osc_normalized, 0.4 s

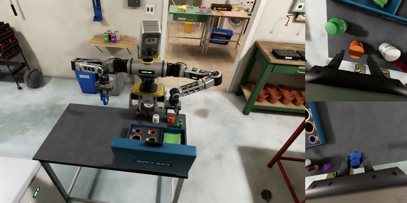R 316 -265 193, 26 0 -97, 2 -100 0, 33. L 283 214 79, -10 0 -99, 1 -100 0, 69. Base. Camera 1285 140 1040, -76 -5 -65, -10 99 4

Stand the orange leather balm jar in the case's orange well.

[0.000, 0.000, 0.000, 0.000, 0.000, 0.000, 0.47, 0.003, 0.004, -0.061, 0.000, 0.000, -0.014, -0.25, 0.000, 0.000, 0.000]
